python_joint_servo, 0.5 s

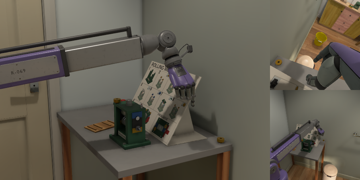R joints 6 98 243 -26 -84 92, 827 -145 189, 26 18 -95, -3 -98 -19, 21, tips 15 20 122, 15 75 123, 6 36 87, -8 31 78, -18 32 70. Torso joints 618. Base. Camera 169 -1271 555, 36 90 -25, 93 -37 -1
arm.servo_j([0.099, 1.710, 0.243, -0.445, -1.464, 1.605])
arm.gripper.move(0.021)
arm.move_thumb(0.015, 0.020, 0.122)
arm.move_index(0.015, 0.075, 0.123)
arm.move_middle(0.006, 0.036, 0.087)
arm.move_ring(-0.008, 0.031, 0.078)
arm.move_little(-0.018, 0.032, 0.070)
torso.move(0.618)
base.move(0.000, 0.000, 0.000)

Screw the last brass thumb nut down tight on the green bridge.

arm.servo_j([0.192, 1.615, 0.262, -0.193, -1.046, 1.318])
arm.gripper.move(0.020)
arm.move_middle(0.006, 0.037, 0.087)
arm.move_ring(-0.009, 0.031, 0.077)
arm.move_little(-0.018, 0.033, 0.071)
